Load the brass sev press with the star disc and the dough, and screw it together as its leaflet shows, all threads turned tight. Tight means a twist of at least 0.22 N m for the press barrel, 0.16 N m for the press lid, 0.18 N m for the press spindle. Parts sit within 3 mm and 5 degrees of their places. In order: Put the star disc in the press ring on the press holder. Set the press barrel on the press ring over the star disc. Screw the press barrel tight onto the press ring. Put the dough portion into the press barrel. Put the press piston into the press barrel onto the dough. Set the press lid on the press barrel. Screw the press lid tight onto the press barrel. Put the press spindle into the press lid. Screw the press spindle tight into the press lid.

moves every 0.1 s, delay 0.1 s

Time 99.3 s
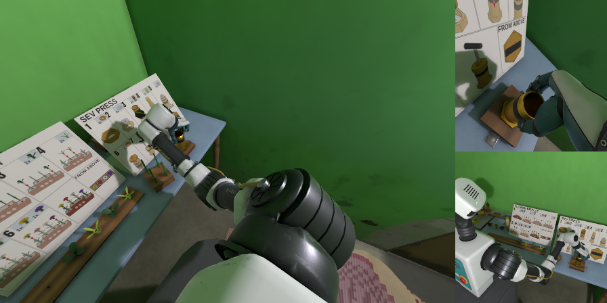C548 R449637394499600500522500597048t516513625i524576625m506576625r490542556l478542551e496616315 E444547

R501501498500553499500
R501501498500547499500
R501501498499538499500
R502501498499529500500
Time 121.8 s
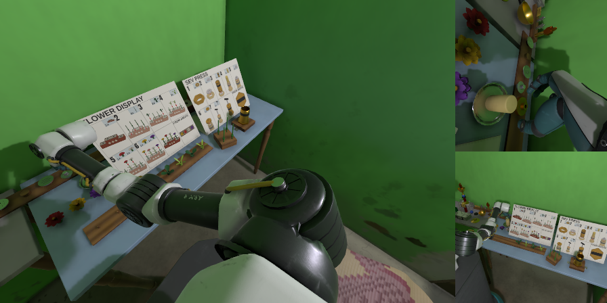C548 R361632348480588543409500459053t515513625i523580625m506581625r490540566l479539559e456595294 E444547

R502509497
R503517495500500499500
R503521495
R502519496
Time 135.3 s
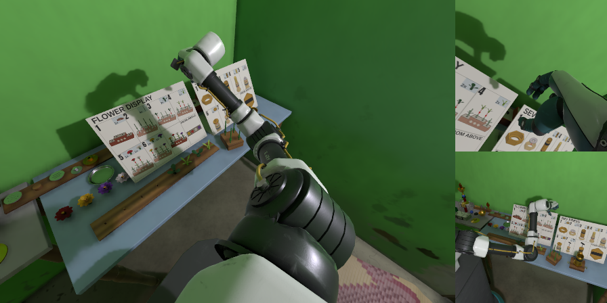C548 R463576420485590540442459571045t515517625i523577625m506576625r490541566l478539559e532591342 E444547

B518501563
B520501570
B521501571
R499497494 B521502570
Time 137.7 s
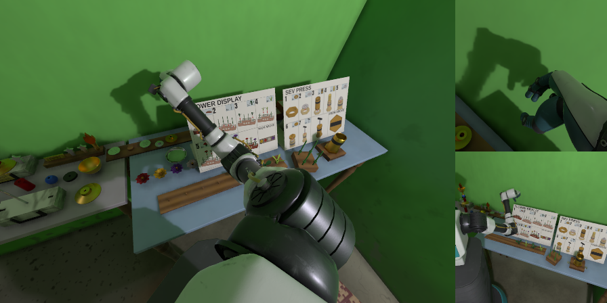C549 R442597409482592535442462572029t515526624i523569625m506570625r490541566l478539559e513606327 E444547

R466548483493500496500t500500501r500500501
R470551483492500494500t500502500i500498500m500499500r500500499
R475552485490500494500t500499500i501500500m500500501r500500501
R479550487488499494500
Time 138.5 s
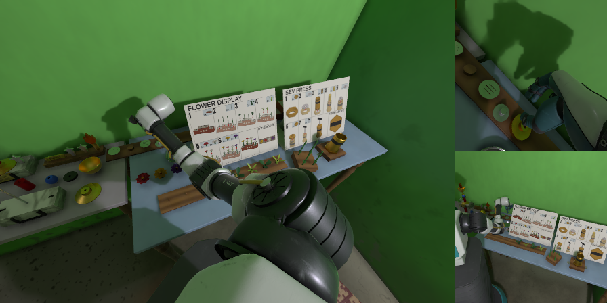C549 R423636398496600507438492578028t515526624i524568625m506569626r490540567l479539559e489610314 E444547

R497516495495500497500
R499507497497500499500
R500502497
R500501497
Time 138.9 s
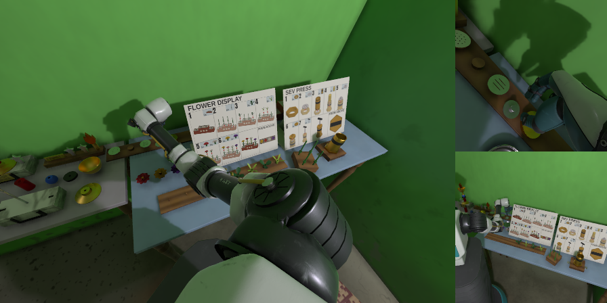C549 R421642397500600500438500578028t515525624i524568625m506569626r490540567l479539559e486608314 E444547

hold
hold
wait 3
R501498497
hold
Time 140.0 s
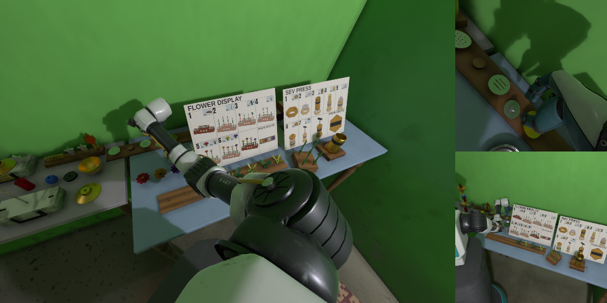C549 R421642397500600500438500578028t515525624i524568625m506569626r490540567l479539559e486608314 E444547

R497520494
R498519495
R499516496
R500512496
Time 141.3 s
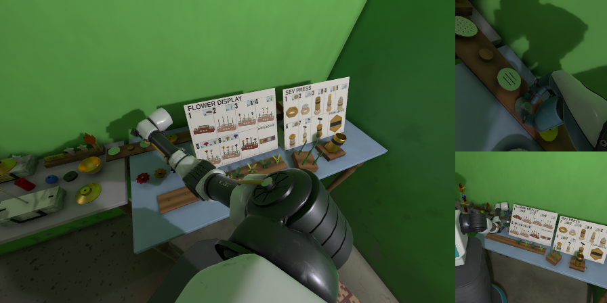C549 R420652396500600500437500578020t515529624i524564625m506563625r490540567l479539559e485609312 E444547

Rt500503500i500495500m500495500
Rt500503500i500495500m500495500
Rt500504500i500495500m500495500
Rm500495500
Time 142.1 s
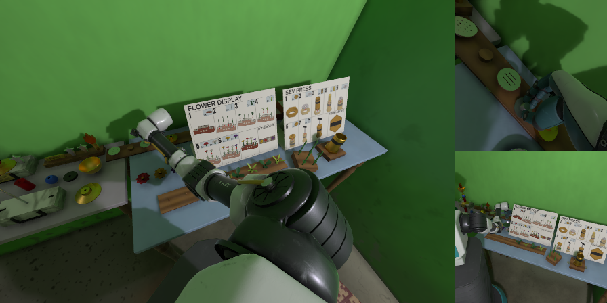C549 R420652396500600500437500578010t515531624i524558625m507554626r490540566l479539559e485609312 E444547

R501492497t501509498i499495499m500498499r500500497
R502478498501501500500r500500497
R504463501503503501500i499494498m499497499r500500497l500500498
R509452505506506503500r500500497l500500498
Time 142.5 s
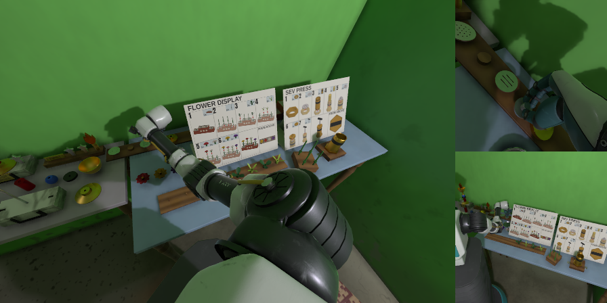C549 R420649396500600500437500578008t515533624i524558626m507555625r490540563l479539557e485609312 E444547

R514448508509509505500t501508498i499493498r500500497l500501498
R518446511510511507500t502510497i498493498m500497499r500501497l501501498
R522447513511513508500t502511497l500501498
R526448516511514508500i498492497r500501498l500501498
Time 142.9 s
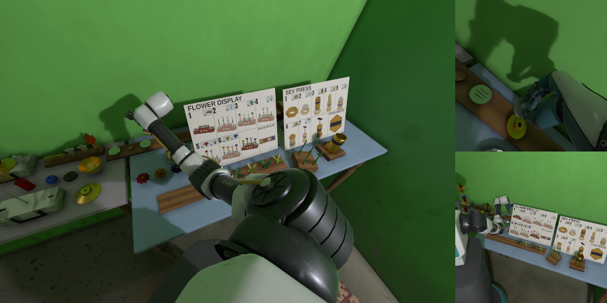C549 R425629400494599511447487584007t515533624i525557626m506553625r490540559l479540554e489610313 E444547

R529452516510515508500r500501498l500501498
R532453517509515508500
R535455516507515508500
R537457516505515507500r499501499
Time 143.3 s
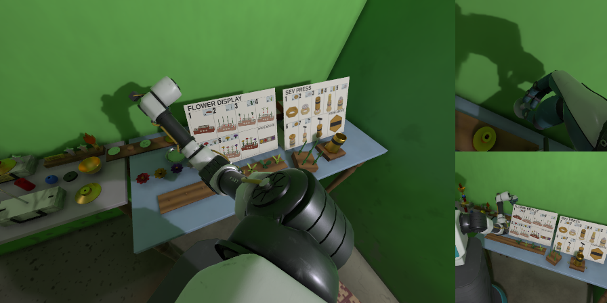C549 R437606409486595529471468590007t515534624i524557626m506553625r490541557l479542551e496610317 E444547

R540459516503515506500
R542460516502515505500
R544462515501515504500
R543465513501515504500
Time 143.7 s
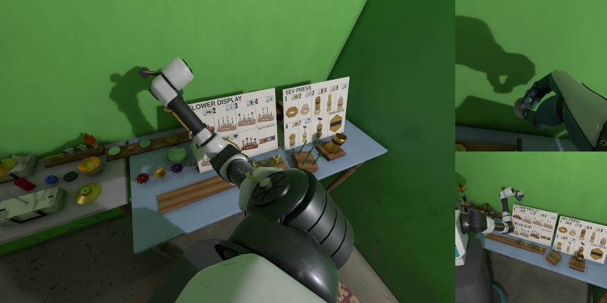C549 R454590416484592536493463593007t515534624i524557626m506553625r490542556l478542551e504605325 E444547

R541468511501514504500
R537472510501513503500
R532476508501511503500
R527480506501510503500
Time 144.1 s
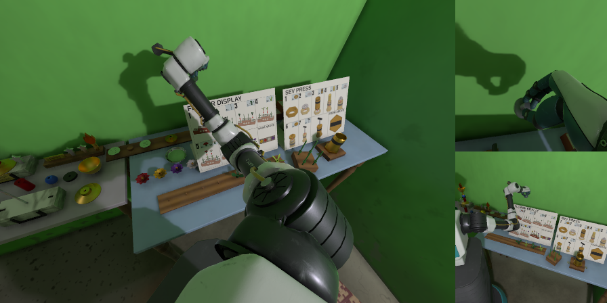C549 R468579421486591539511462592007t515534624i524557626m506553625r490542556l478542551e512598332 E444547

R519486503501507502500
R510493500
hold
R500499498
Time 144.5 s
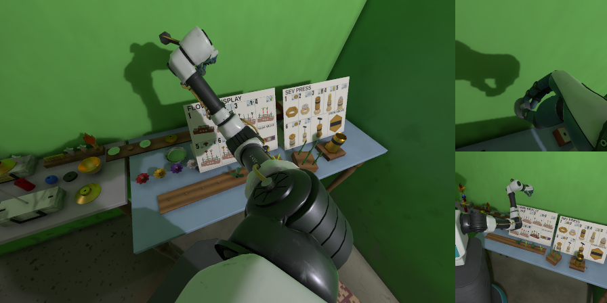C549 R476573424487590541521462590007t515534624i524557626m506553625r490542556l478542551e516594335 E444547

hold
hold
B500499492
B499497479
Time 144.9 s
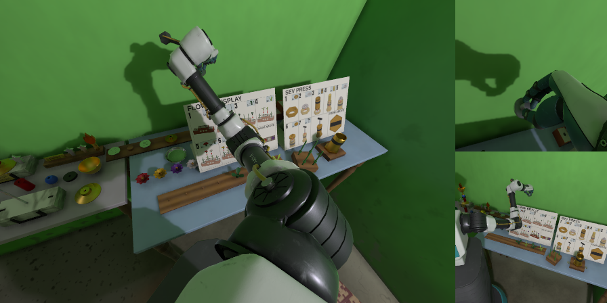C549 R476573424488590541521462590007t515534624i524557626m506553625r490542556l478542551e516594335 E444547

B498496465
B497494452
B496493441
Rt503511497i498491497m500499500r500501499 B496492434
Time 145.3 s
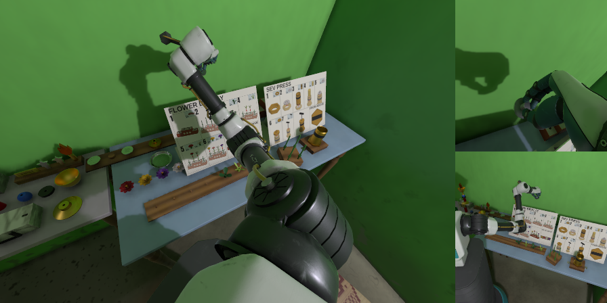C549 R477573424488590542521461590007t515534624i524557626m506553625r490542556l478542551e514594335 E444547

B496492429
B496492427
B495492430
B495492435
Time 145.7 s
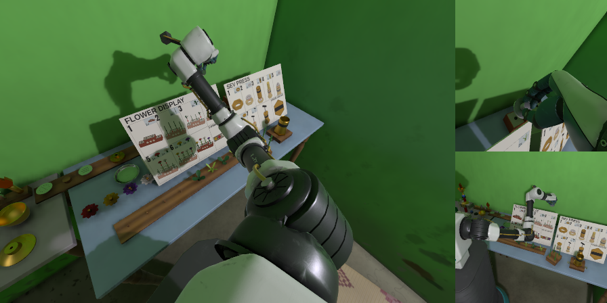C549 R477573424488590541521461590007t515534624i525557626m506554625r490543556l478542551e519594336 E444547

B496493444
B497494455
B499496467
B500498482
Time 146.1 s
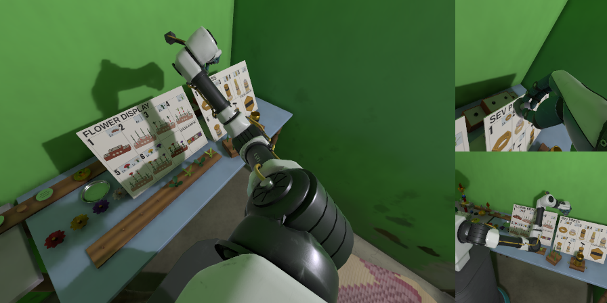C549 R480573426488590541521462590007t515534624i525557626m506554625r490543556l478542551e522593338 E444547

R499499496500501500500
hold
Rt503510497i497490496m500498499
hold
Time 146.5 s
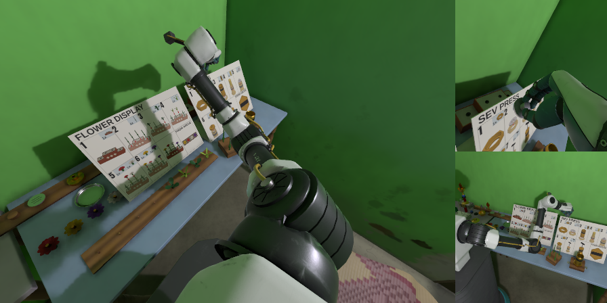C549 R480573426488590541521462590007t515534624i525557626m506554625r490543556l478542551e525593338 E444547

hold
hold
hold
hold
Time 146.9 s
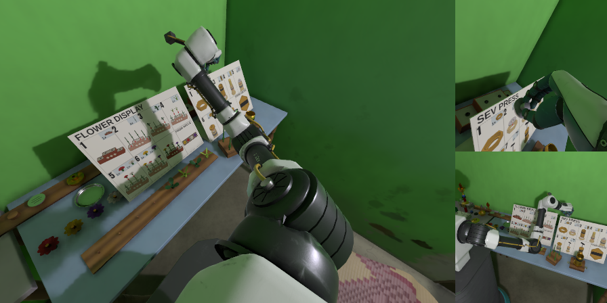C549 R480573426488590541521462590007t515534624i524557626m506553625r490543556l478542551e525593338 E444547

R513508500499505501500
R525517504498510502500
R537526507497515502500
R543530508497517503500
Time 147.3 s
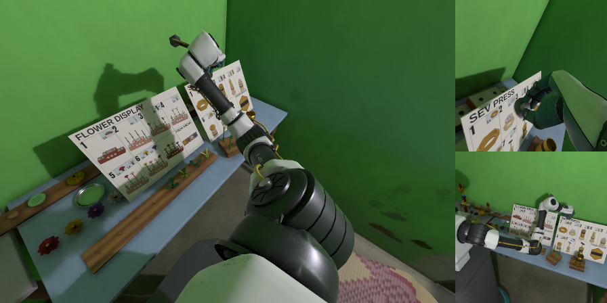C549 R486578427490591540530464588007t515534624i524557626m506553625r490543556l478542551e528593338 E444547

R547534508496519503500
R549535508496520502500
R550536506494520502500
R550536505493519502500
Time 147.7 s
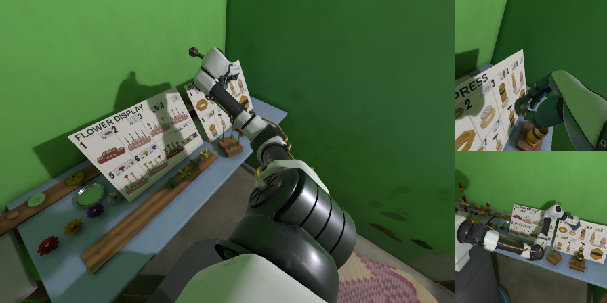C549 R503592431498593537553470579007t515534624i524557626m506553625r490543556l478542551e540592337 E444547

R551535503491517501500
R550534501489515501500
R548532499487513502500
R544529497486511502500
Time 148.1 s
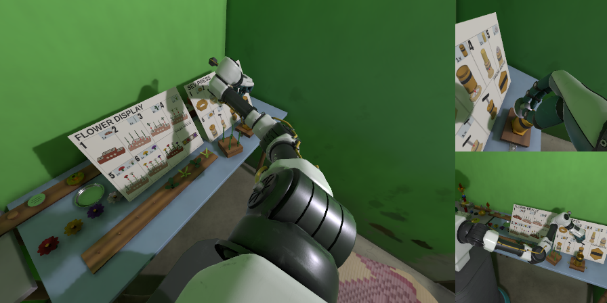C549 R520605433502597525569480570007t515534624i524557626m506553625r490543556l478542551e547589337 E444547

R539527495486508502500
R532525494487506502500
R523521494491504502500
R514518494496502501500
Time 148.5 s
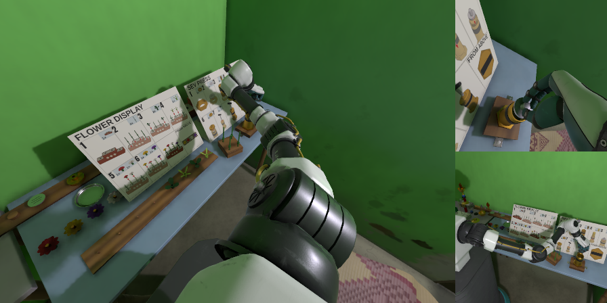C549 R535618433501600503578497563007t515534624i524557626m506553625r490543556l478542551e547587338 E444547

R509511494499501501500
R506505493
R505500494500501500500
hold
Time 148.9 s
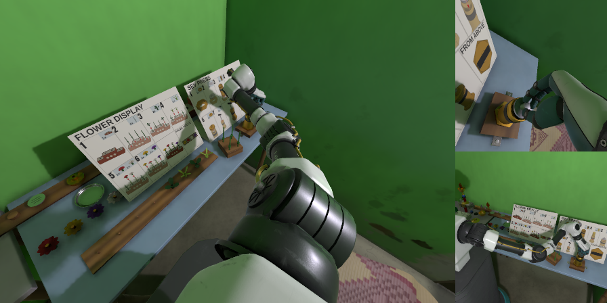C549 R537623432500600500578500562007t515534624i524557626m506553625r490543556l478542551e547587338 E444547

hold
hold
hold
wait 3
Rm500500499
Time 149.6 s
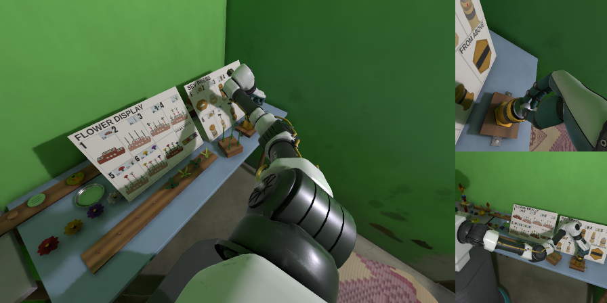C549 R537623432501600499579500562007t515534624i524557626m506553625r490543556l478542551e546588338 E444547

hold
hold
R505499494
R505500493
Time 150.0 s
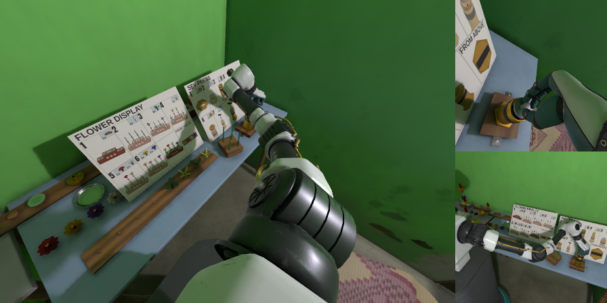C549 R537623432501600499579500562007t515534624i524557626m506554624r490543556l478542551e546588338 E444547

R505502493
R505503494
R504504494
R503504494
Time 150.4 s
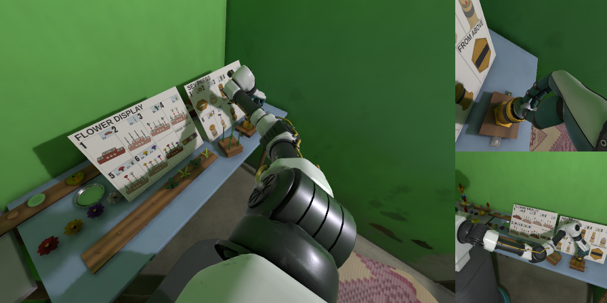C549 R538624432501600499579500562007t515534624i524557626m506554624r490543556l478542551e547588337 E444547

R503504494
R504504495
R504504495
R504503495
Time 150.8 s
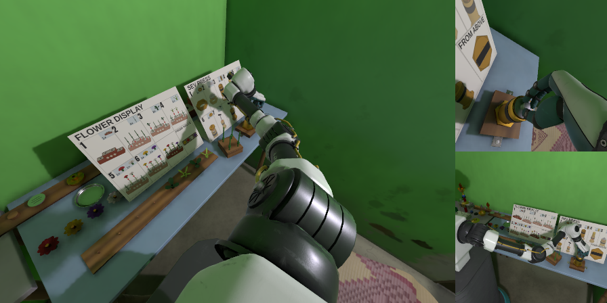C549 R538627432501600499579500562007t515534624i524557626m506554624r490543556l478542551e546589337 E444547

R504502494
hold
hold
hold
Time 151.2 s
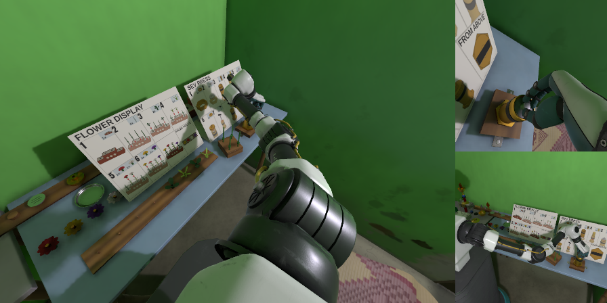C549 R538628432501600499579500562007t515534624i524557626m506554624r490543556l478542551e546589337 E444547

Rt501505498i499495498
Rt500499500i500499500
Rt500498500i500502500m500502500
Rt500496500i500504500m500505500
hold
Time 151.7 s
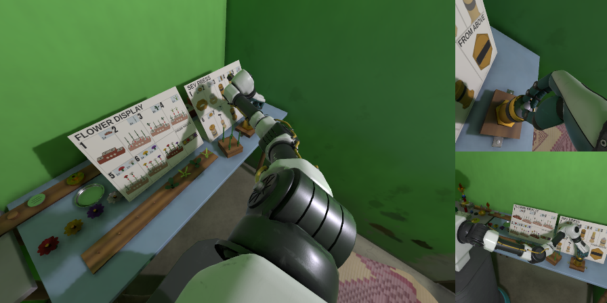C549 R538628432501600499579500562010t515532624i524559626m506555624r490543556l478542551e546589337 E444547

Rt500499500i500505500m500506501r500499502l500499502
Ri500503500r501497503l500499503
Ri500501500m500504501r500498506l500499503
Rt500501500r500499504l501498505
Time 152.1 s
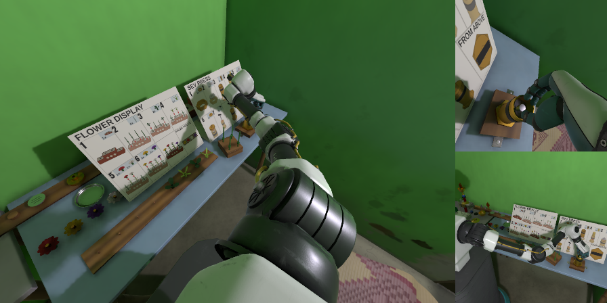C549 R538628432501600499579500562018t515530624i524564626m506561625r490541558l478541553e546589337 E444547

hold
Rr500500502l501499504
R504498495r500500502l500500502
R504494495r500500502l500500502
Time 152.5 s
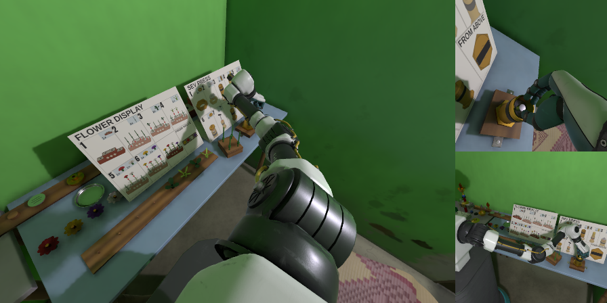C549 R538628432501600499579500562018t515531624i524563626m506563625r490540563l479539558e546589337 E444547

R504489494r500500502
R504484494r500500502
R504482494r500500502
R504485494
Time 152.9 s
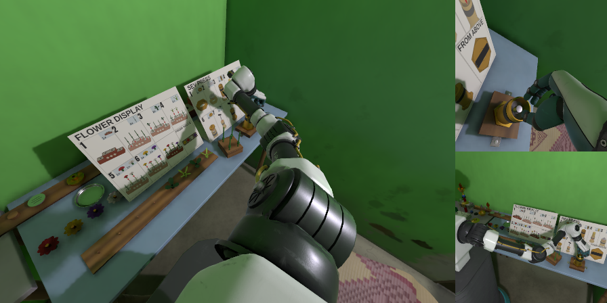C549 R538624432501600500579500562018t515531624i524563626m506563625r490540565l479539559e547588337 E444547

R504492494
hold
hold
hold
hold
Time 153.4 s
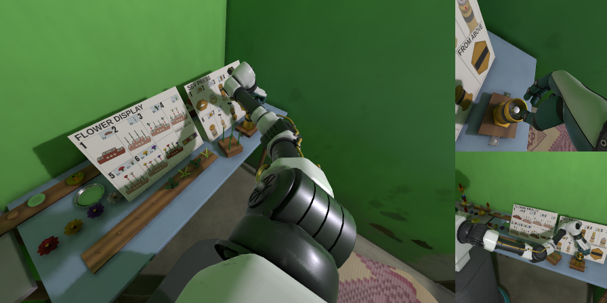C549 R538621432501600499579500562018t515531624i524563626m506563625r490540566l479539560e547587338 E444547

R499486494504502500500t500488500i499512499m500512500
R493472494507504500500t500476500i499520500m500520500
R483461494513507500500t500475500i499522500m500524500
R474458493517510501500t500484500i500516500
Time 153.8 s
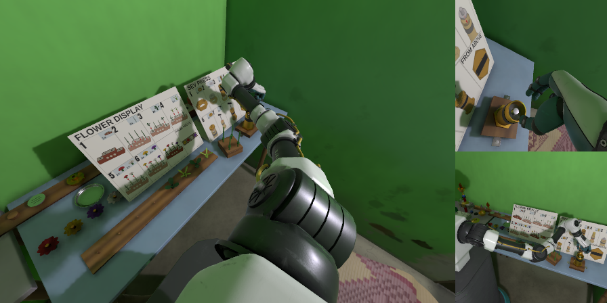C549 R535614432501600506581496559048t515515625i523578626m506578626r490540566l479539560e547586338 E444547

R466457492519510502500
R463457491519509504500
R464457489516506505500m500501500
R466458488512504506500
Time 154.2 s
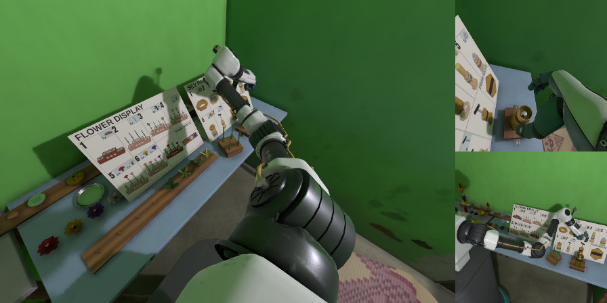C549 R520597432500595530588485546070t515504624i524589626m506589625r490540566l479539560e538589339 E444547

R470461488508502506500
R474466489506501505500
R479472490504501505500
R483478491503501504500
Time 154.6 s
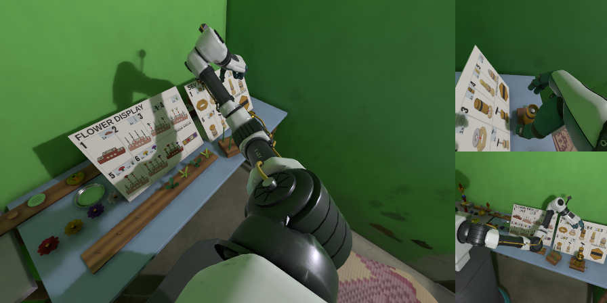C549 R507581428495591541590486542071t515504624i524589626m506589625r490540566l479539560e525589340 E444547

R491487494502501503500
hold
hold
hold
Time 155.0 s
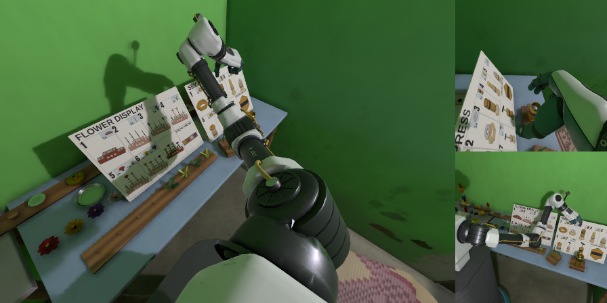C549 R503576427492590543591488541071t515504624i524589626m506589625r490540566l479539560e518587341 E444547

hold
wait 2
R503501497
hold
hold
